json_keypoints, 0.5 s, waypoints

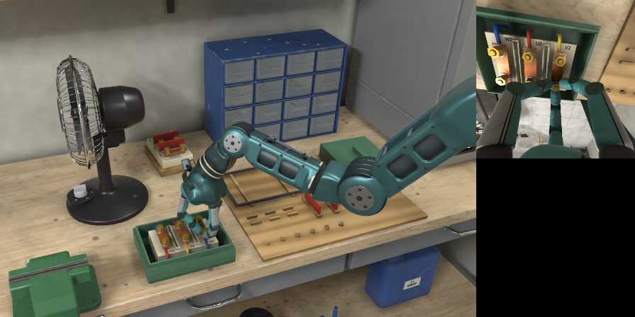R 589 114 74, 0 0 -100, -83 -56 0, 13, tips 0 -14 150, 14 8 150, -13 7 151. Base. Camera 12 836 833, 48 -70 -53, -82 -57 2
{"arm": {"points": [588.4, 113.6, 193.9, 602.4, 123.4, 74.0, 574.7, 104.7, 73.9], "thumb": [0.0, -14.5, 150.3], "index": [13.6, 7.9, 150.5], "middle": [-12.8, 7.4, 151.4]}, "base": [0.0, 0.0, 0.000]}

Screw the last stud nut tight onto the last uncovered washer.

{"arm": {"points": [588.8, 114.3, 193.4, 586.1, 132.2, 73.4, 591.3, 95.4, 73.5], "thumb": [0.0, -18.8, 152.5], "index": [16.6, 9.6, 152.2], "middle": [-10.4, 6.1, 152.1]}, "base": [0.1, 0.0, 0.000]}
